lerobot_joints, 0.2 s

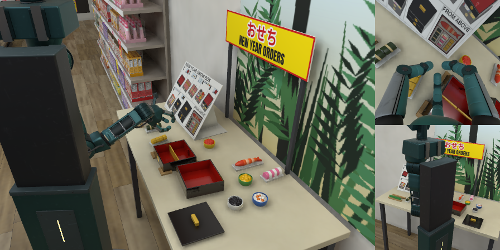R joints 64 -2 117 52 -78 68, 374 -341 116, 49 -58 -65, -80 -60 -7, 22, tips 0 -19 152, 17 10 152, -17 10 153. Torso joints 740. Base. Camera -875 -396 810, 87 -2 -49, -3 -100 -2
{"j1.pos": 64.2, "j2.pos": -1.7, "j3.pos": 116.9, "j4.pos": 52.4, "j5.pos": -77.7, "j6.pos": 68.3, "grip.pos": 15, "thumb_x.pos": 0.0, "thumb_y.pos": -19.3, "thumb_z.pos": 152.0, "index_x.pos": 16.8, "index_y.pos": 9.7, "index_z.pos": 152.3, "middle_x.pos": -16.8, "middle_y.pos": 9.7, "middle_z.pos": 152.7, "t1.pos": 739.7, "forward.pos": 0.0, "left.pos": 0.0, "turn_left.pos": 0.0}

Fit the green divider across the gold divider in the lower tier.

{"j1.pos": 64.7, "j2.pos": -2.0, "j3.pos": 117.4, "j4.pos": 52.8, "j5.pos": -78.1, "j6.pos": 68.0, "grip.pos": 15, "thumb_x.pos": 0.0, "thumb_y.pos": -19.6, "thumb_z.pos": 152.1, "index_x.pos": 16.6, "index_y.pos": 9.8, "index_z.pos": 152.3, "middle_x.pos": -16.2, "middle_y.pos": 10.0, "middle_z.pos": 152.6, "t1.pos": 739.7, "forward.pos": 19.0, "left.pos": -0.3, "turn_left.pos": -1.6}
